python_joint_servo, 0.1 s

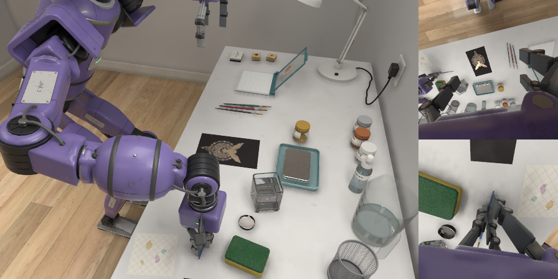R joints 68 91 -41 87 90 -80 -74, 589 -472 18, 0 0 -100, -100 1 0, 5. L joints 152 53 -78 102 -59 97 -96, 486 -43 350, 0 0 -100, 0 100 0, 128. Torso joints 290. Camera 713 -870 746, -19 71 -68, 97 26 -1
right.servo_j([1.191, 1.583, -0.714, 1.512, 1.578, -1.390, -1.295])
right.gripper.move(0.005)
left.servo_j([2.652, 0.926, -1.369, 1.772, -1.026, 1.694, -1.677])
left.gripper.move(0.128)
torso.move(0.290)

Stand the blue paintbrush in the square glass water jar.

right.servo_j([1.189, 1.585, -0.714, 1.515, 1.579, -1.388, -1.294])
right.gripper.move(0.000)
